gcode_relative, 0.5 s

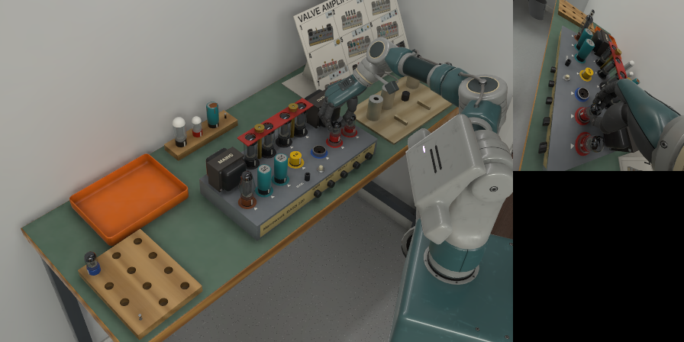R 345 -642 125, 5 3 -100, 83 55 5, 19, tips 15 31 124, 24 67 125, 6 63 125, -10 43 56, -22 42 51. Base. Camera 151 604 1175, 23 -67 -70, -95 -32 0

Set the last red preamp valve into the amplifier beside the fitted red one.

G91 G1 X-0.5 Y0.1 Z-4.2 A0.0 B0.0 C-0.2 S3.7
